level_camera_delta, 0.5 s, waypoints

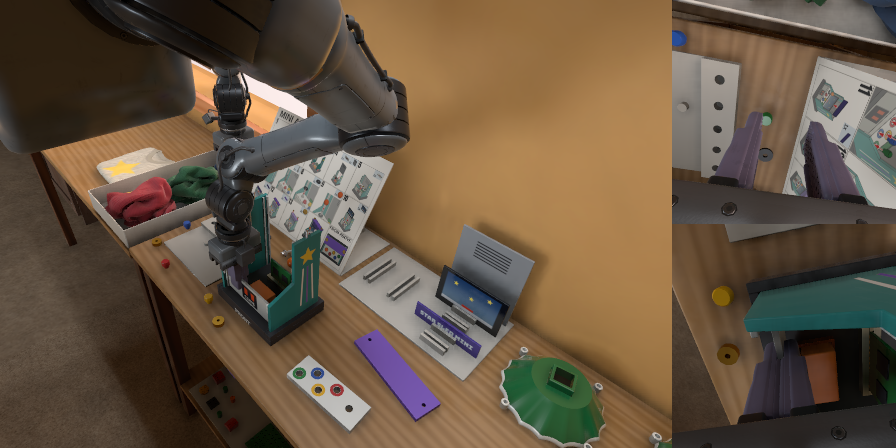R -171 655 651, 0 100 0, 71 0 70, 4. L -231 587 987, 1 100 0, 71 0 70, 38. Base. Camera 728, 3 60 80, 100 -6 0

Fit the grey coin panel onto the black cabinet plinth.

R500500500500500500510 L500500500500500500500 B500500500
